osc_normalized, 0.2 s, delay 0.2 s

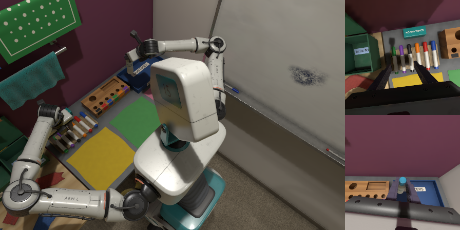R 596 -287 955, 70 -10 -71, -14 -99 0, 23. L 544 213 843, 23 0 -97, 0 -100 0, 80. Base. Camera -84 300 1799, 27 -46 -85, -78 -62 8

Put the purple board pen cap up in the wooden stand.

[0.000, 0.000, 0.000, 0.000, 0.000, 0.000, 1.00, 0.019, 0.002, -0.073, 0.011, 0.051, 0.000, 0.60, 0.000, 0.000, 0.000]
